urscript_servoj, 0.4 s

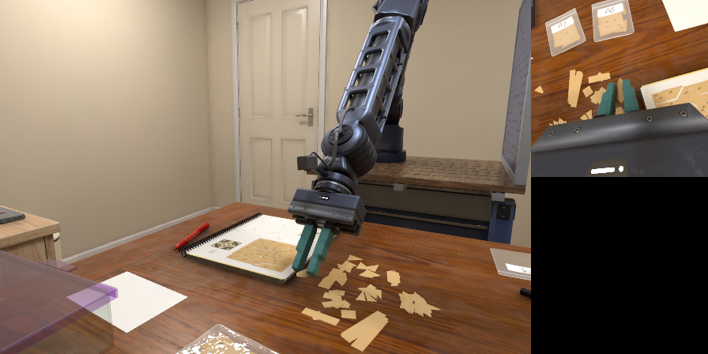R joints -108 59 -14 79 -65 1 -97, 17 919 43, 5 69 -72, 100 -7 0, 14. Camera -181 1359 268, 51 -84 -18, -85 -52 -1
servoj([-1.8779, 1.0278, -0.2460, 1.3806, -1.1333, 0.0157, -1.6888])
rq_move(223)

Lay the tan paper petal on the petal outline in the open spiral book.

servoj([-1.9032, 0.9939, -0.2988, 1.4371, -1.1268, -0.0260, -1.6774])
